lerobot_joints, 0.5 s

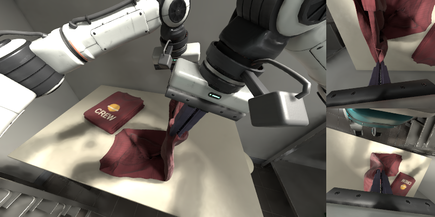R joints 96 29 -60 124 104 -99 108, 322 -33 329, 13 28 -95, 14 94 30, 4. L joints 102 6 -76 77 84 -91 62, 535 -64 328, 32 -19 -93, 19 97 -13, 4. Torso joints 404. Base. Head 0 42. Camera 154 0 560, 74 0 -67, 0 -100 0
{"right_j1.pos": 95.9, "right_j2.pos": 28.9, "right_j3.pos": -59.6, "right_j4.pos": 124.4, "right_j5.pos": 103.7, "right_j6.pos": -98.7, "right_j7.pos": 108.5, "right_grip.pos": 3, "left_j1.pos": 101.9, "left_j2.pos": 6.0, "left_j3.pos": -76.3, "left_j4.pos": 77.1, "left_j5.pos": 83.6, "left_j6.pos": -90.6, "left_j7.pos": 62.0, "left_grip.pos": 3, "t1.pos": 404.0, "forward.pos": 0.0, "left.pos": 0.0, "turn_left.pos": 0.0, "pan.pos": 0.0, "tilt.pos": 42.1}

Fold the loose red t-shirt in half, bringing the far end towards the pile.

{"right_j1.pos": 92.3, "right_j2.pos": 21.5, "right_j3.pos": -65.8, "right_j4.pos": 123.1, "right_j5.pos": 94.0, "right_j6.pos": -93.0, "right_j7.pos": 111.9, "right_grip.pos": 0, "left_j1.pos": 97.4, "left_j2.pos": 14.5, "left_j3.pos": -76.9, "left_j4.pos": 84.4, "left_j5.pos": 83.1, "left_j6.pos": -90.5, "left_j7.pos": 60.2, "left_grip.pos": 4, "t1.pos": 404.1, "forward.pos": 0.0, "left.pos": 0.0, "turn_left.pos": 0.0, "pan.pos": 0.0, "tilt.pos": 42.0}
